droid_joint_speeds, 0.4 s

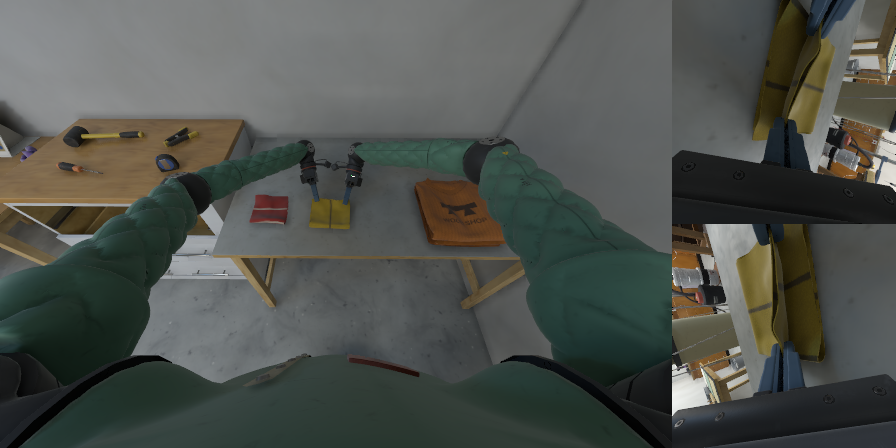R joints 76 18 -108 60 130 -89 -50, 792 -40 838, -69 25 -68, 70 0 -71, 3. L joints 65 20 -84 56 110 -102 -49, 811 84 836, -70 -24 -68, -70 1 72, 3. Torso joints 802. Base. Head 0 53. Camera 143 1 1552, 60 0 -80, 0 -100 0

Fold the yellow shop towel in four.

[-0.04, -0.06, 0.01, -0.13, 0.01, -0.07, -0.03, 0.87, -0.01, -0.07, 0.00, -0.15, 0.00, -0.05, -0.06, 0.83, 0.000, 0.000, 0.000, 0.000, 0.00, 0.00]
